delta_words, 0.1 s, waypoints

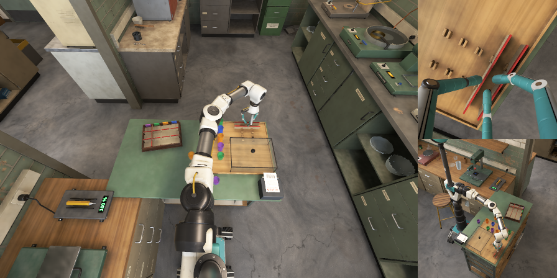R 284 976 734, 0 100 0, 3 0 100, 20, tips 0 -17 199, 14 8 200, -14 8 199. Base. Head -88 58. Camera 1049, 0 85 52, 100 0 0

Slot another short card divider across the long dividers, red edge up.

R left 2 down 33 near 2 close 10t500505500i494497500m504498500 B501500500 E503500
